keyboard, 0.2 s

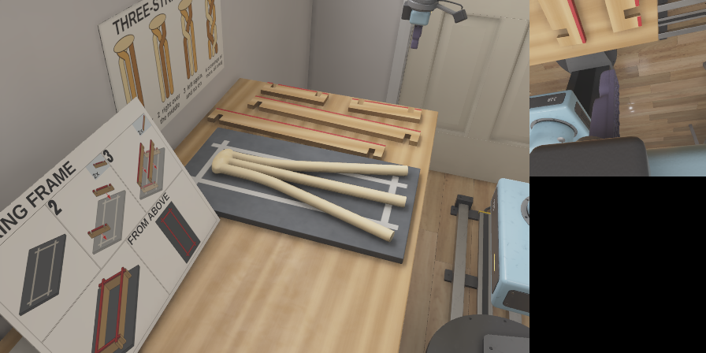R 377 473 1149, 0 100 0, 35 0 94, 72. Base. Camera 687, 0 62 79, 100 0 0

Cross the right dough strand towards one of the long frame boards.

> x34
